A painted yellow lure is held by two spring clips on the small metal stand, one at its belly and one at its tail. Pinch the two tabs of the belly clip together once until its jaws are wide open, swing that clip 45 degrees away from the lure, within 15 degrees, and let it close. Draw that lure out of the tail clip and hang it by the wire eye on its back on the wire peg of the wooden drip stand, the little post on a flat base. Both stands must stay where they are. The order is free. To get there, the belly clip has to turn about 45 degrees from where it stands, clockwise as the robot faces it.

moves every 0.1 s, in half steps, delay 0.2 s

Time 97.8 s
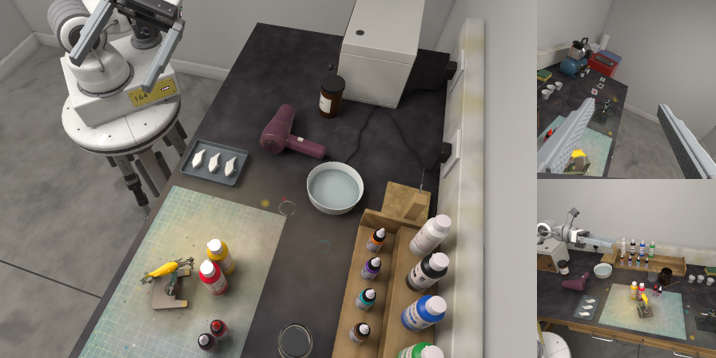C557 R447573338473515405409465521080e466605473

hold
R500502497502498506500e500498500
R499508496507496512500e502498496
R500516490516490526500e497480503
R499524486524486542500
R496530480532480554500
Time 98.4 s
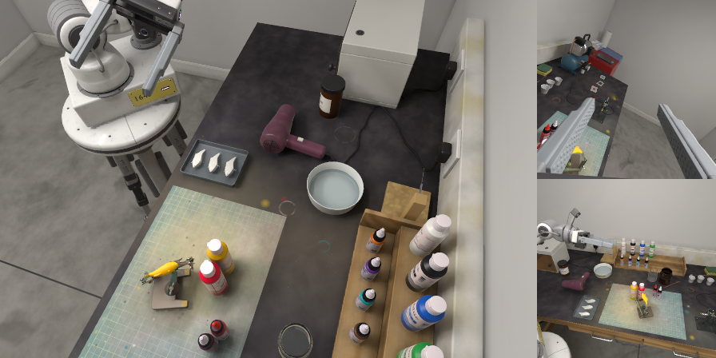C557 R447574336475518405412454515080e466603472

R496536477538474565500
R495540475539470569500e456382503
R498540476537466570500e451382494
R496540477536464569500e451392481
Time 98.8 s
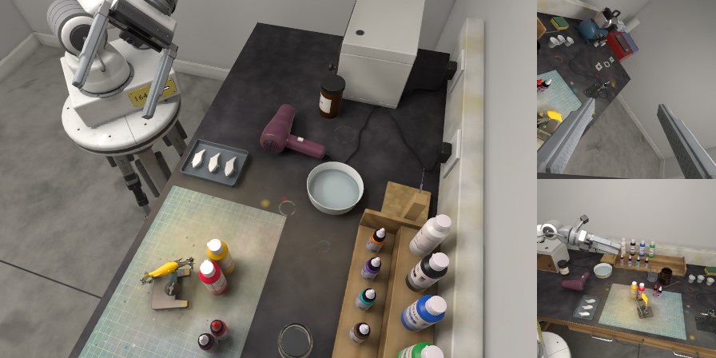C557 R446582332480532407443419485080e459582474

R496540477535460570500
R496538477533458568500
R496538477532456567500
R496540477531454565500
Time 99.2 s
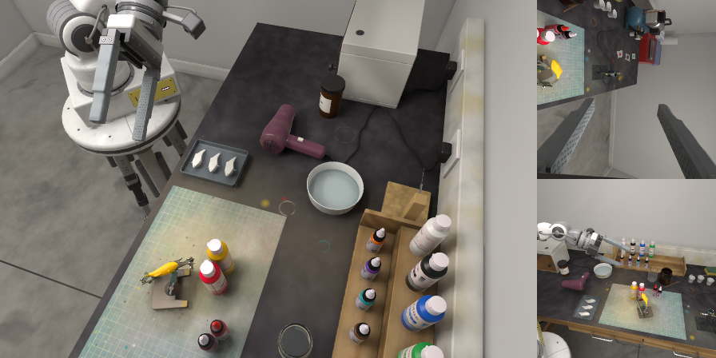C557 R445591327486546412499411454080e448560468

R495538475528450565500
R496538477527448564500
R495538478527448564500
R495538478525446562500
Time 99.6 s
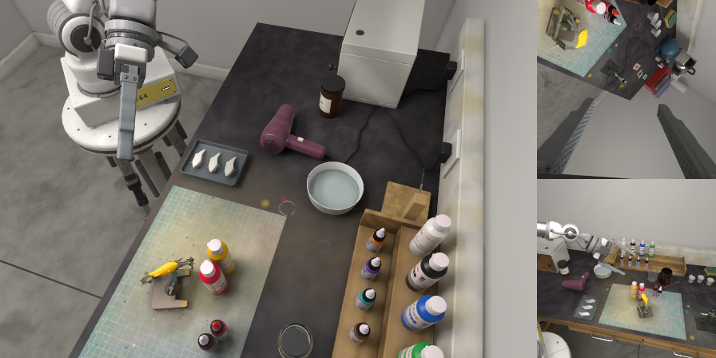C557 R445599321491558419557437448080e438545456

R495538478524444561500
R495536478523442559500
R495536475523440559500
R494536477522440557500
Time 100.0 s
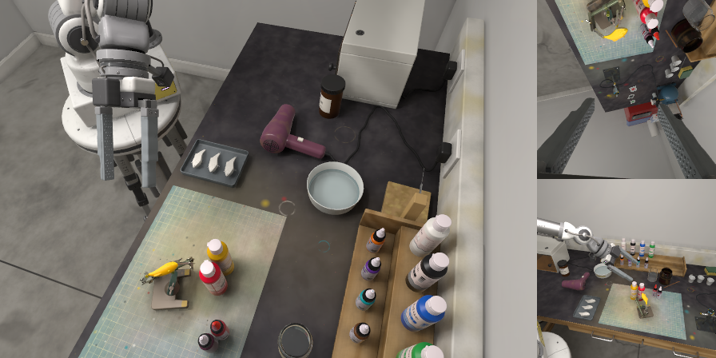C557 R444607316493568427595481474080e428535441

R495536478520438556500
R495538478520436556500
R494536477519436554500
R494536477518434553500
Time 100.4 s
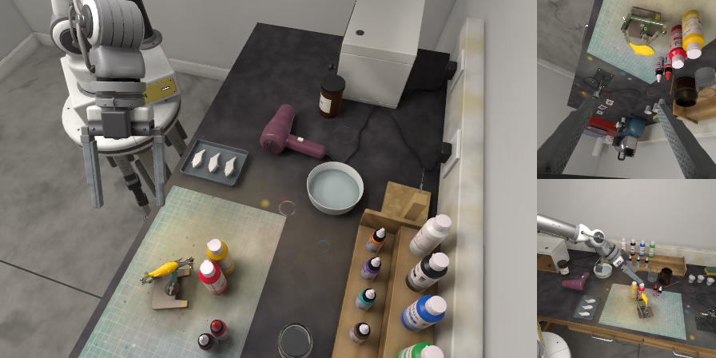C557 R442616311494576436595525520080e421531425

R495536478519434552500
R494536477519434552500
R494538477521432550500
R492536478520430549500
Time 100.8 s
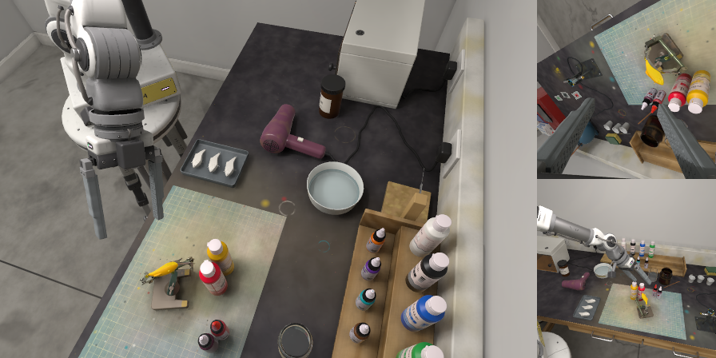C557 R441624306492582443557550565080e419532413

R494536477521430547500
R494536477520430546500
R494538477521428545500
R492538481520432540500
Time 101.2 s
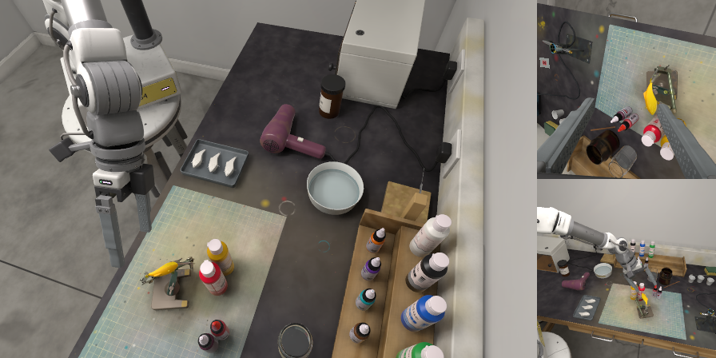C557 R440632301489587452497548587080e420535402

R493542482519436539500
R495542488517444533500
R498540494514454527500
R499530498510468518500
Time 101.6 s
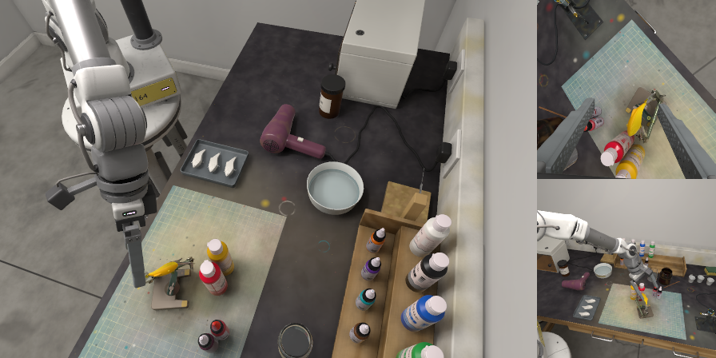C557 R438641297485590458444527579080e420540392

R500520500506480511500
R500510500504490505500
R500504500501496502500
hold
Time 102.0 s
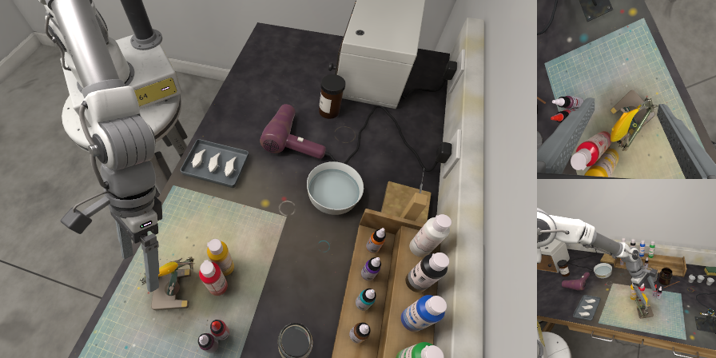C557 R438645297483590461429517569080e421542388

hold
R500500500
hold
R500500500500500500493
R499504498501500502500
R499510496501502504484
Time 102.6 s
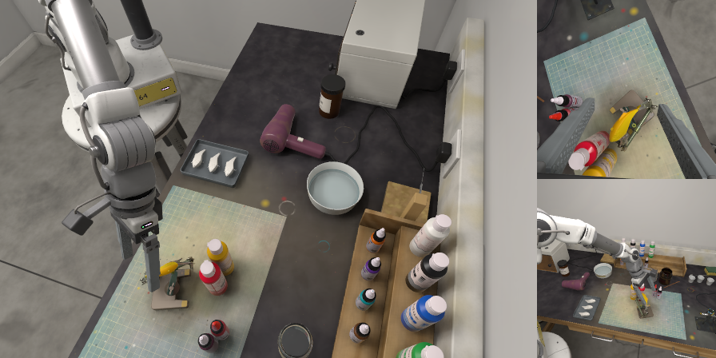C557 R438646297483590460429517568073e421542388

R498520491502506509500
R495528488506508513482
R494534487507508515500
R494536487506508516493e544542474
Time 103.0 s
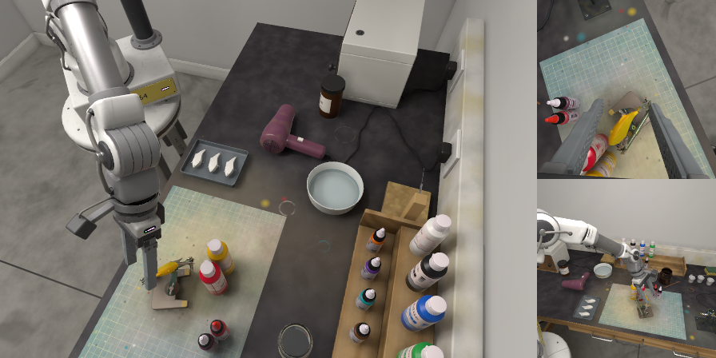C557 R438649296478590462430512571050e425546385

R500534490503508513500
R503532495502506509500
R502526499
R504518502501500502500
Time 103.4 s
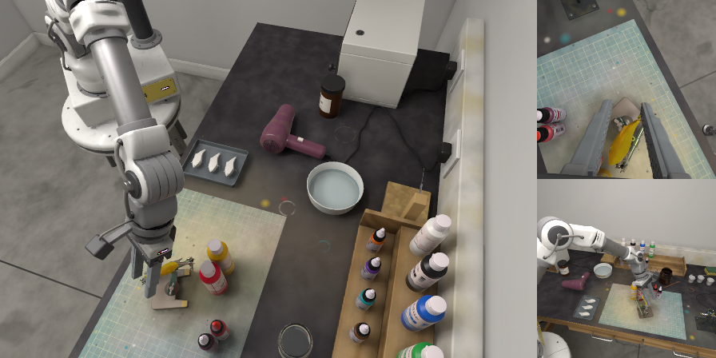C557 R437656293467589468434502575036e432554380

R507514505
R508512504
R508512506
R509512508
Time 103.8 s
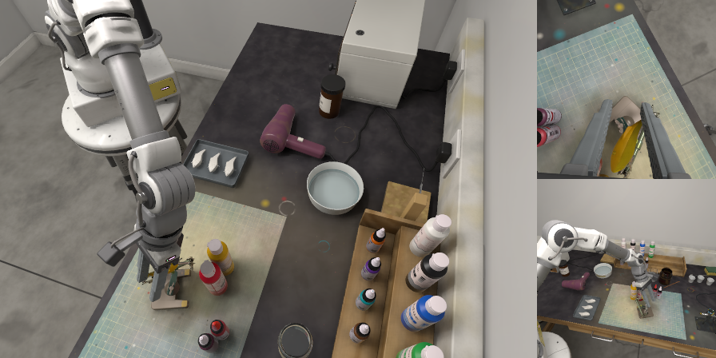C557 R438659293465588468434501575036e434556379

R510512510
hold
R507510505
hold
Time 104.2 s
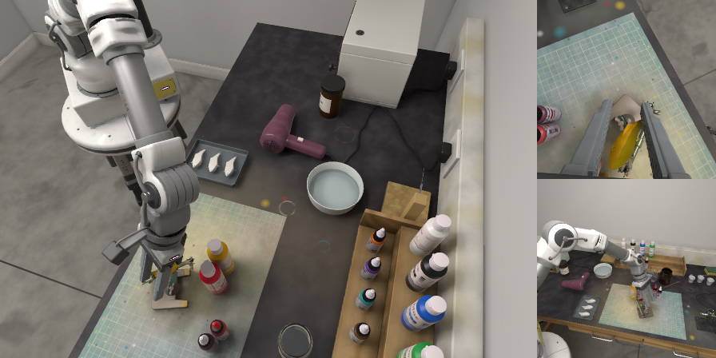C557 R439660294465588468434501575036e435556380

hold
hold
R503506503
R501502502
R500492500
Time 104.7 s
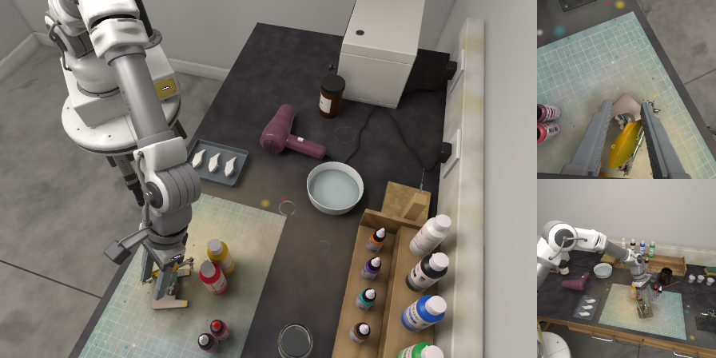C557 R439660294464588468434500575036e435556380

R498478501
R504462507
R511456517500504500496
R530458530500510503500
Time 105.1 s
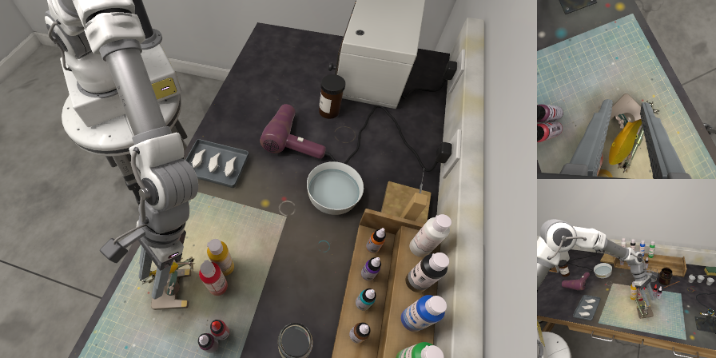C557 R439656295465588469434501575036e433553381

R543466540499516506495
R553484545502522509500
R554504546502526509495
R542526535501520507500
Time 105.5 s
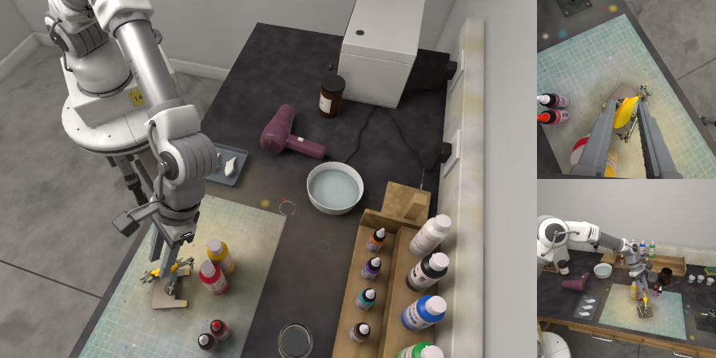C557 R447649303459587473443498582027e437553386

R525540524501514504500
R505546509
R496544501
R493532498
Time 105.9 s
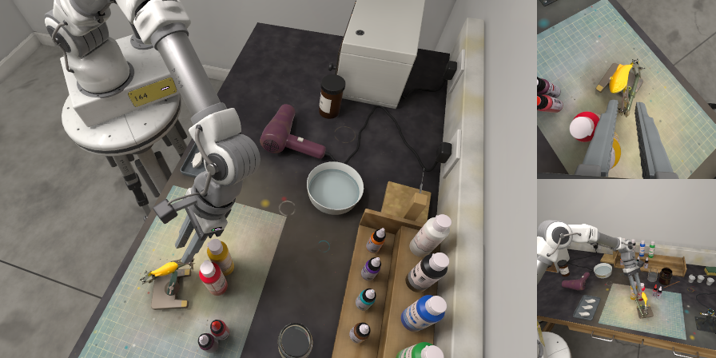C557 R453657308453585478453496588022e444560385

R495518497
R496508498
hold
hold
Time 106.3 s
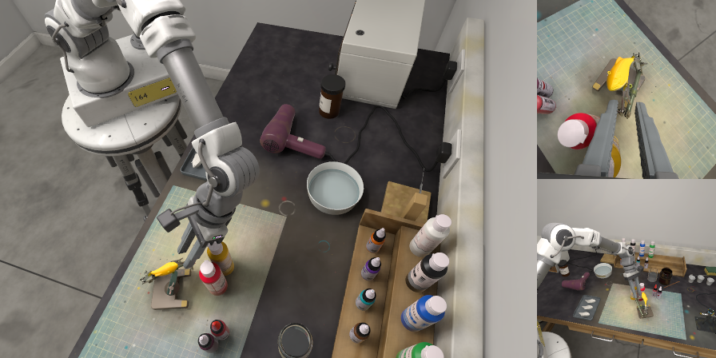C557 R452661308453586478453496588022e444562384

hold
R499502498
R496506498
R493510498500500503500
R493512498
R496512498
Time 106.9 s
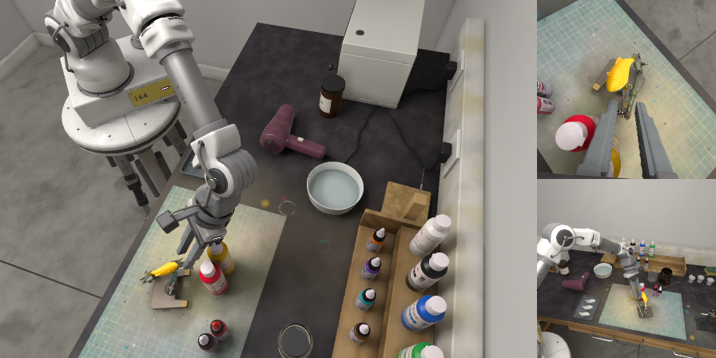C557 R452662308453585478453496588022e445562384

R496508498500502500486
R499504498
R500502497499500498479
R500500497
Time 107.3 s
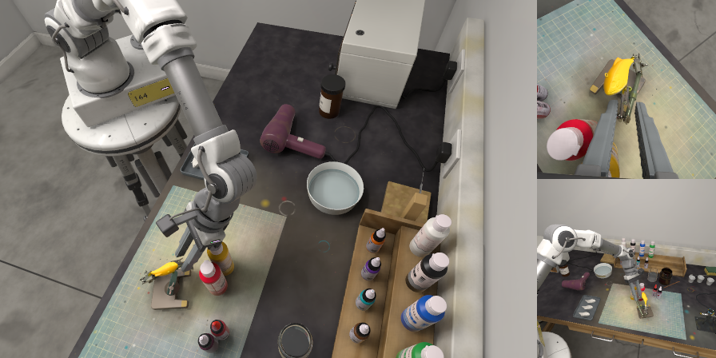C557 R451664307452585479453496588014e445563383

hold
R500500497500498503500
R502500499499498506500
R502500499499498511500
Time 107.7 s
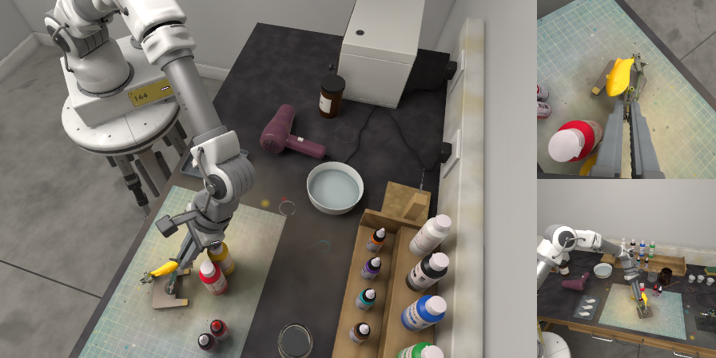C557 R451664307452585478453496588007e445563383

R502498499497496513500
hold
hold
hold
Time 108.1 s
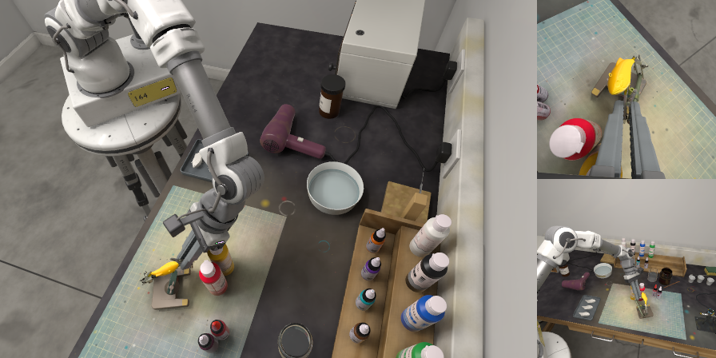C557 R451664307447581476452494587007e448566384

hold
R496506498500504490500
R492512496498510481500
R489514496496512483500
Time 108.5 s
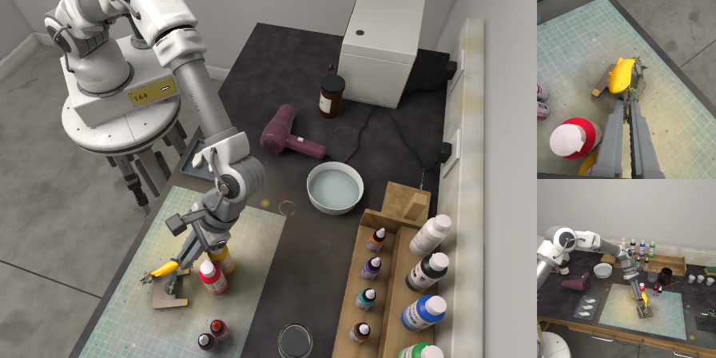C557 R451664307450584477453497588007e447565384

R488516495494512489500
R489514496494512492500
R489514496492512494500
R487516497492514494500e505502506
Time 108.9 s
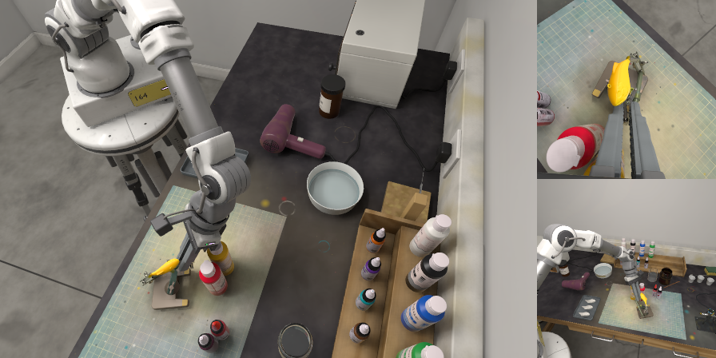C557 R450666307455587477460504592007e444562383

R490514498492514494500
R490516498494514492500
R489516499495516494500
R487516497495516494500
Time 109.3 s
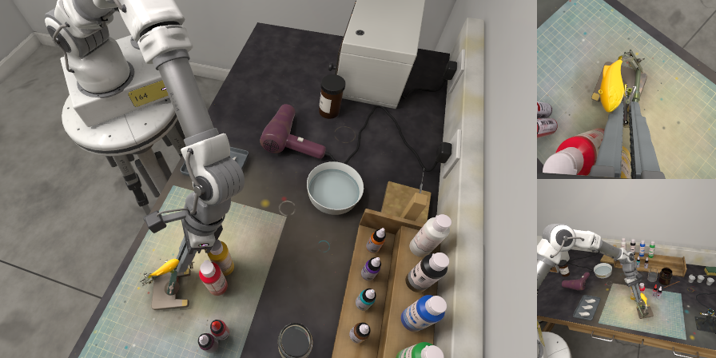C557 R449667307458588477470510595007e445562384

R487518497496514495500
R487520497497514497500
R487522497497512500500
R490520498497508500500
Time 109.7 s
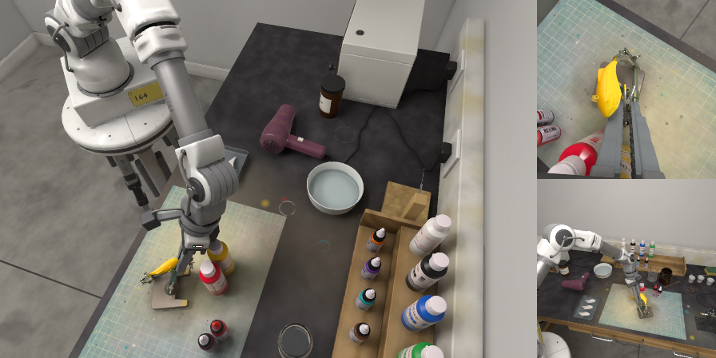C557 R449668307460589479480513597007e444562383

hold
hold
hold
hold
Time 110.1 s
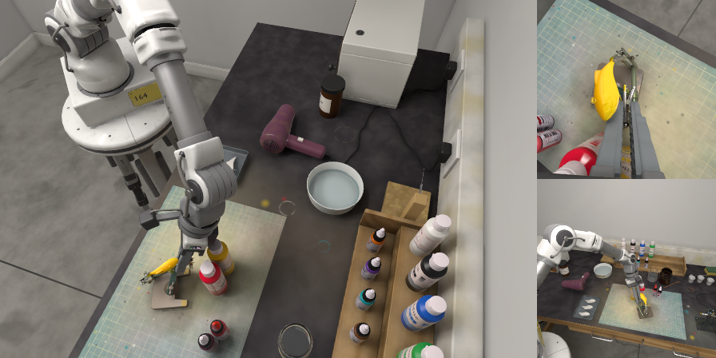C557 R448668307460589480482514597007e444562383

R490518498498504501500
R490520498500506500500
R490520498500506500500
R490522498500506500500
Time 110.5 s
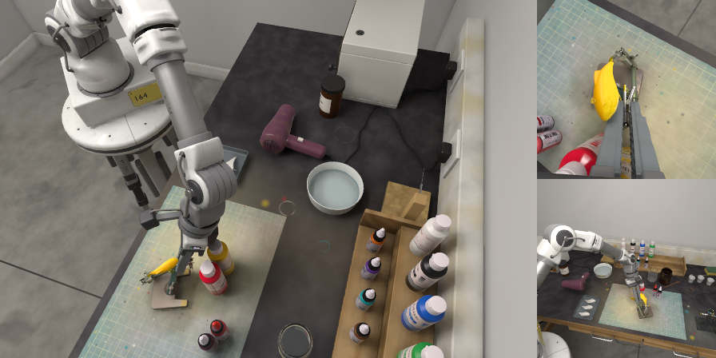C557 R448668307460590480484514598007e444562383

hold
hold
hold
R494510499
R498502501500502503515
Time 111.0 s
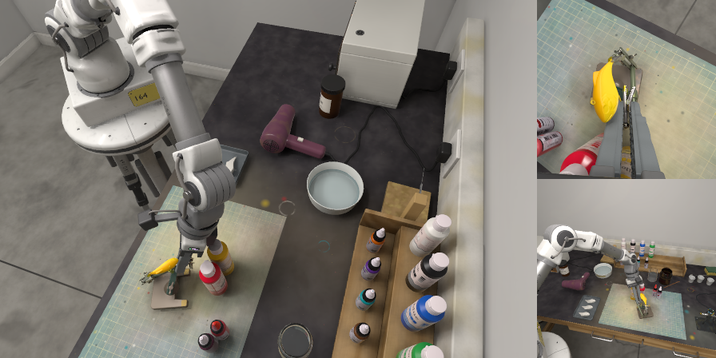C557 R448669307461590481486514598007e444563382

R500500503498502501513
R499502506
R498500504
hold
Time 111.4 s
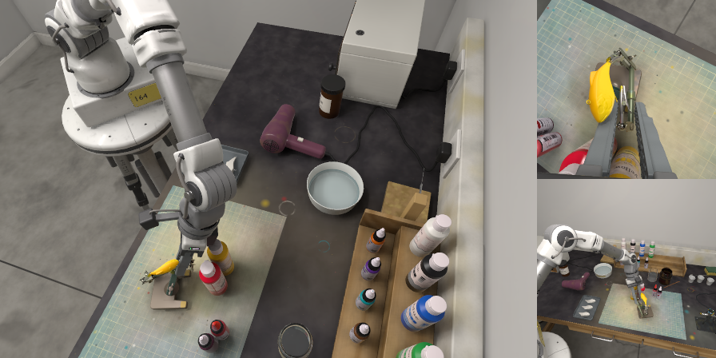C557 R448669307460590481487515598020e444562383

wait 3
R501498502
R504492502
R511484504
R515478506
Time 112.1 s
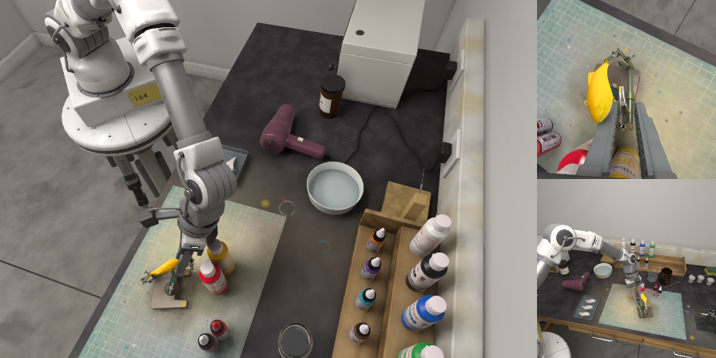C557 R448668308460590481487515598020e444562384

R522470508
R528464508
R530458509500506497500
R528458508501514492500
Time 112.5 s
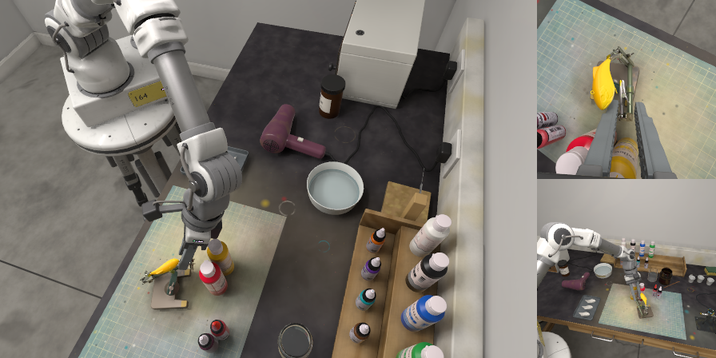C557 R452662309460590481487515598020e444560386

R514462504500530482500
R500468500500548472504
R488476495502564465500
R481484493504572461506
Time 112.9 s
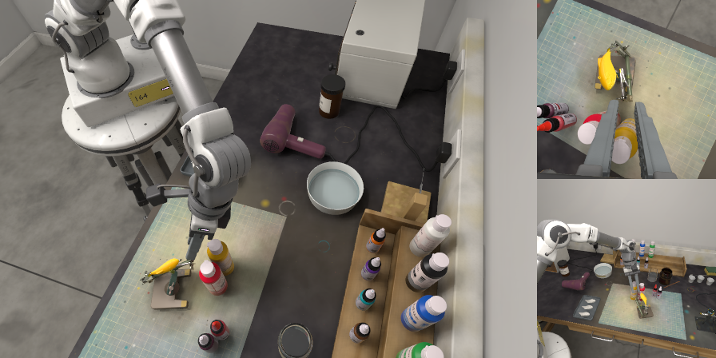C557 R457654310467593487505515599020e440556385

R477492491507578461500
R477494491509580461500e457488476
R478496489511582463500
R480496491512582464503
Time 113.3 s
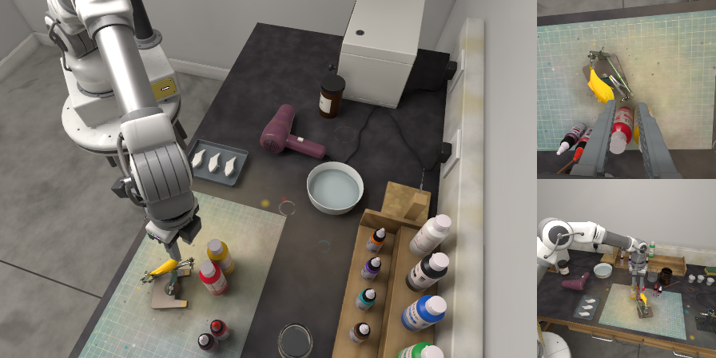C557 R453651309492600502559503580026e430552380

R480498491512580464500
R481502493512578461500
R481502493512578459500
R480504491516576456503
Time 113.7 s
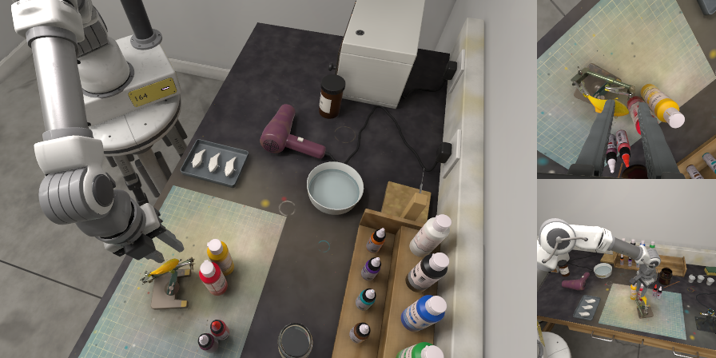C557 R448650306523597507592476531029e419548377

R481506493517572452500
R480508491518568446500e442494483
R480508491520562442500e443508472
R481512493523558437503e441520460
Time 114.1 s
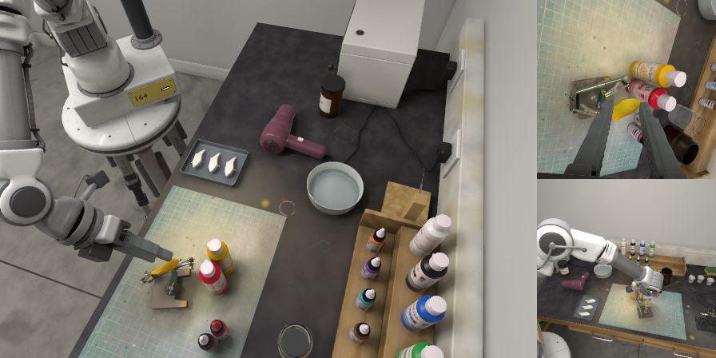C557 R444651305556583495580445474032e407546374

R482512491521548438500
R484510490519538445500
R488508492515526459500
R492504496510516474500
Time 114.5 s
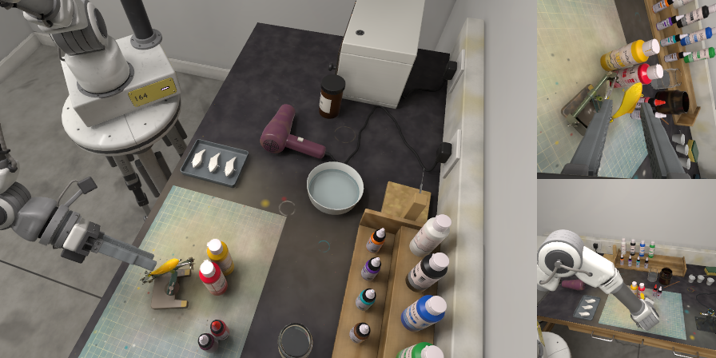C557 R440654303582554479532427440035e395552365

R497502500504506486500
R499502498501502494500
R499500498
hold
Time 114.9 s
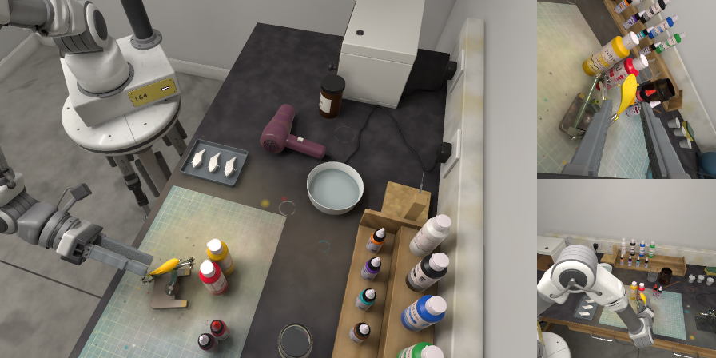C557 R438655302588540473513427433035e391555361

hold
hold
R510504497502500499500
R519506495504502499496
R526510491504502499500
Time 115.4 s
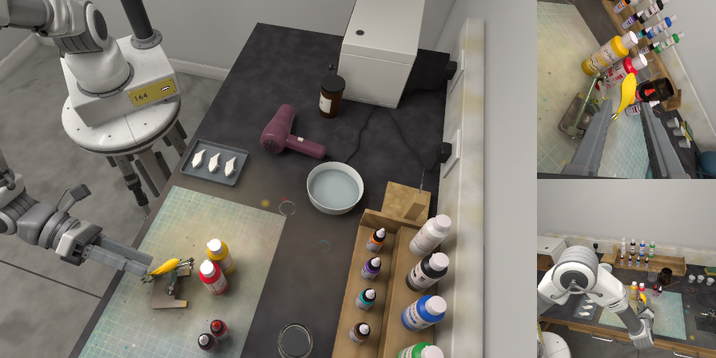C557 R438654302588540473512427433035e392555361

R528512490502502499500
R522510492502502499500
R515506496
hold
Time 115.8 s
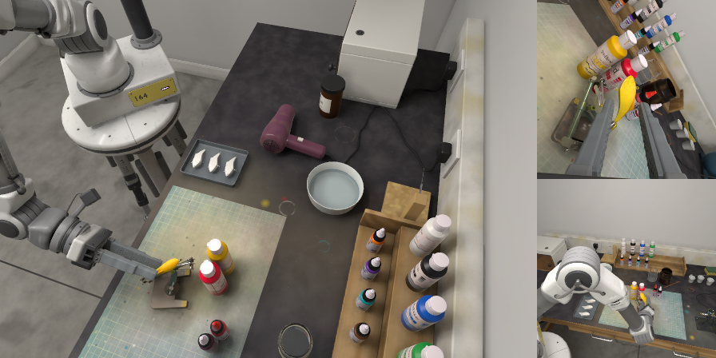C557 R444657300588540473511429431031e394557360

hold
R500500500500500500469
hold
hold
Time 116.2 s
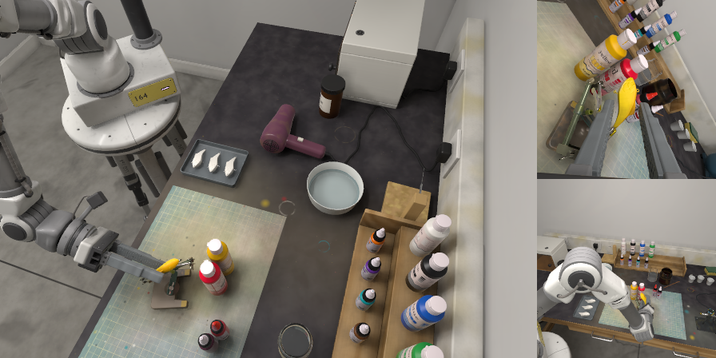C557 R445657300588540473511429430031e394558359

hold
hold
hold
R501500502490494503500
R501500504479486507500
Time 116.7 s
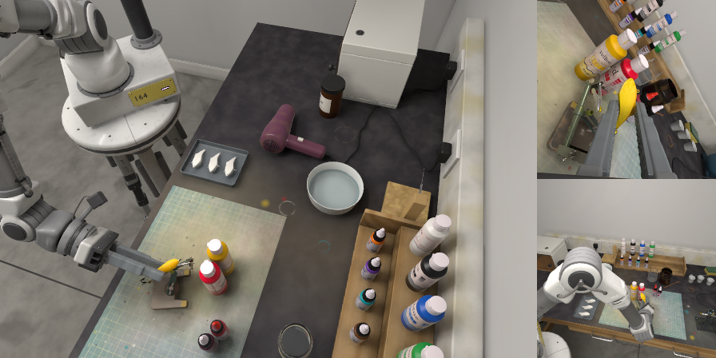C557 R445657300588540473511428431020e394558359

R502500509468478508500
R502500512461472509500
R499502511456470510500
R498504510455470511500
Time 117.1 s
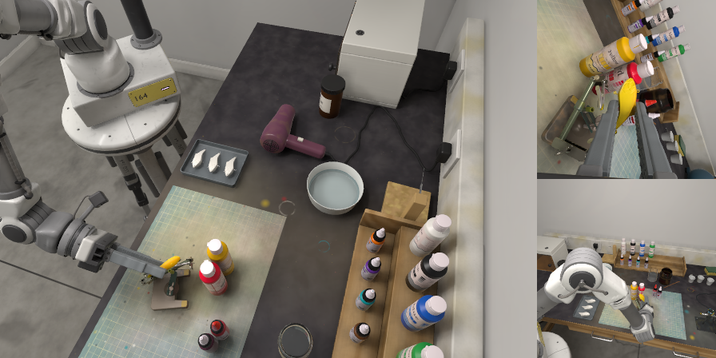C557 R445658301589539477524417450020e394559359

R498504510456470510500
R500504510461474509500
R499502506478486505500
R500500500496498501500
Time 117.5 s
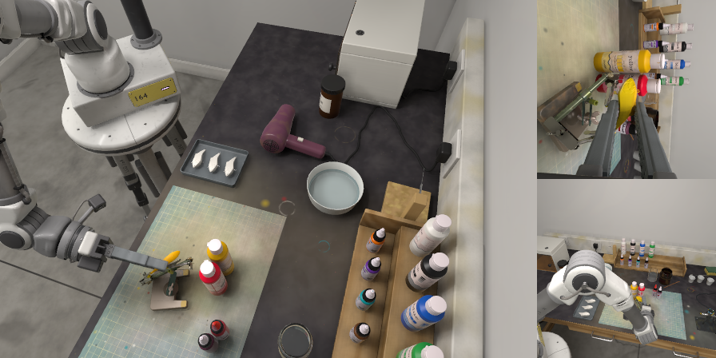C557 R445659304591539484537408485020e394560357

R501496494517512496500
R501494492535524492500
R502492490544530490500
R501494489545532489500
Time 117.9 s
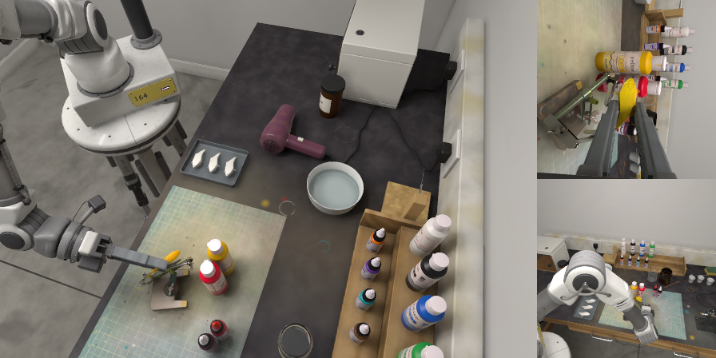C557 R445658303590539482534410473020e394560358

R500494490545532489500
R498496488545530489500
R500496487545530489500
R498498488545530489500
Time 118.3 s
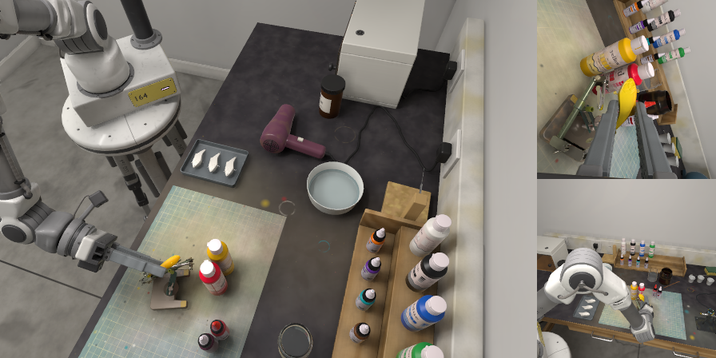C557 R445657300588540474516423438020e394558359

R498500488544530490500
R497500487544530490500
R498500488545530489500e509492508
R497502490544530490500
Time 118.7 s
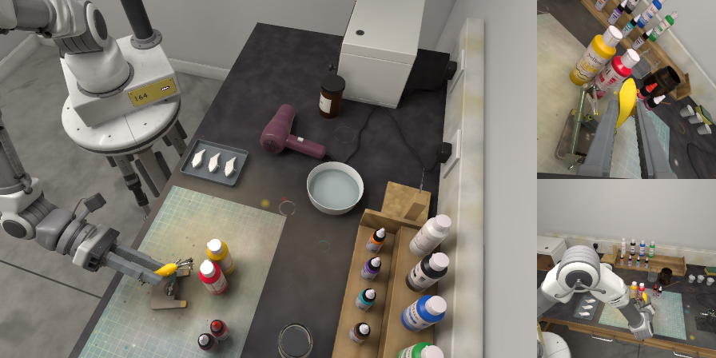C557 R445657298585543469494449414020e394556361

R495502491536528491500
R495502491532524492500
R495502494530520493500
R496502495526518494500
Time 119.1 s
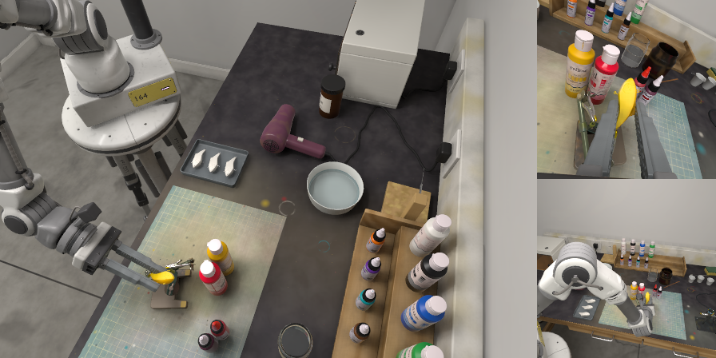C557 R444658296581546465473476407020e395555362

R496500495523516494500
R496502495523516494500
R498500494525516495500
R499500496523516494500
